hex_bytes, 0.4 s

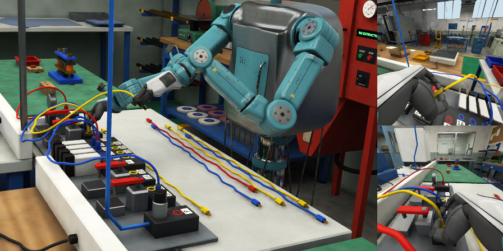R -316 550 1852, -63 76 -13, -20 0 98, 10, tips 19 30 106, 18 64 108, 6 45 70. L -125 400 1566, -62 74 25, 38 0 92, 2, tips 18 -34 106, 19 -57 107, 7 -45 63. Base. Camera 633, 2 28 96, 100 -6 0

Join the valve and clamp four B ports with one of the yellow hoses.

800800800800800800F9F7EA83D7FF8007C08018007F681D800800800800800800FFF800800800800800800800800800800800800
